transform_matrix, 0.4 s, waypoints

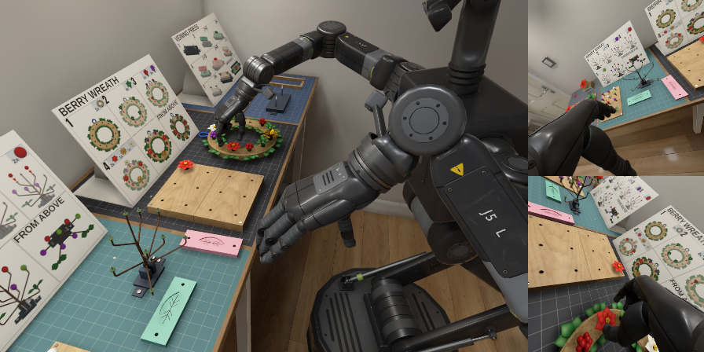R 543 -263 72, 0 0 -100, 89 45 0, 27, tips 16 17 124, 15 75 125, 6 44 74, -10 40 65, -21 39 59. L 401 337 271, 0 0 -100, -100 0 0, 96, tips 15 12 123, 21 -106 124, 4 -106 125, -13 -107 122, -28 -104 102. Base. Camera 480 663 633, -4 -80 -61, -100 4 2
right matrix: -0.447 0.895 0.003 0.543 0.895 0.447 0.004 -0.263 0.002 0.004 -1.000 0.072; gripper: 0.027; thumb: 0.016 0.017 0.124; index: 0.015 0.075 0.125; middle: 0.006 0.044 0.074; ring: -0.010 0.040 0.065; little: -0.021 0.039 0.059
left matrix: 0.000 -1.000 -0.002 0.401 -1.000 0.000 0.000 0.337 0.000 0.002 -1.000 0.271; gripper: 0.096; thumb: 0.015 0.012 0.123; index: 0.021 -0.106 0.124; middle: 0.004 -0.106 0.125; ring: -0.013 -0.107 0.122; little: -0.028 -0.104 0.102
base: 0.000 0.000 0.000

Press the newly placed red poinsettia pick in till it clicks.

right matrix: -0.321 0.947 0.003 0.534 0.947 0.321 0.003 -0.271 0.002 0.004 -1.000 0.055; gripper: 0.028; thumb: 0.015 0.017 0.124; index: 0.015 0.077 0.125; middle: 0.006 0.043 0.074; ring: -0.010 0.040 0.066; little: -0.021 0.039 0.060
left matrix: 0.000 -1.000 -0.002 0.402 -1.000 0.000 0.001 0.337 -0.001 0.002 -1.000 0.271
